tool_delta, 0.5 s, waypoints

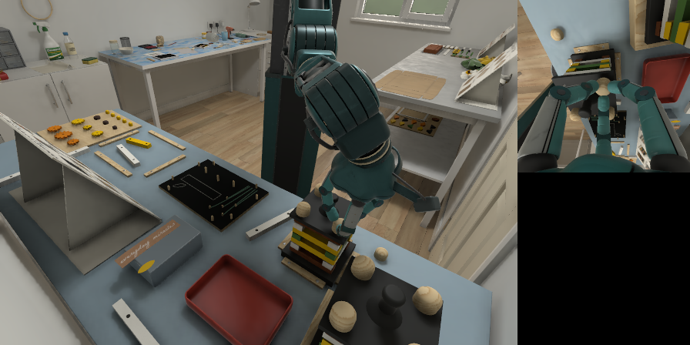R 159 338 334, -2 99 11, -97 0 -24, 17, tips 0 -18 153, 14 8 152, -14 8 153. Base. Camera 501, 2 58 81, 100 -3 0

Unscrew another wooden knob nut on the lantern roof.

R500500495500499586497t500503499i500500501m501500499 B500500500
